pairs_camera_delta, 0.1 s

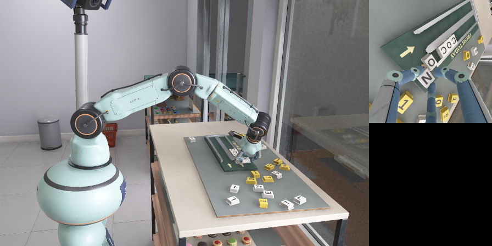R 271 148 1455, -8 57 82, 83 -42 37, 29, tips 0 -24 147, 14 8 144, -22 16 147. Base. Camera 658, 1 -95 -31

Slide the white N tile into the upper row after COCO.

position x=-7 y=-2 z=+7 rotation rx=+1.6 ry=-2.4 rz=-1.2 grip=-15 thumb thumb_x=+0 thumb_y=+6 thumb_z=-2 index index_x=+1 index_y=+1 index_z=+0 middle middle_x=+6 middle_y=-9 middle_z=-3 | base forward=+0 left=+0 turn_left=+0.0
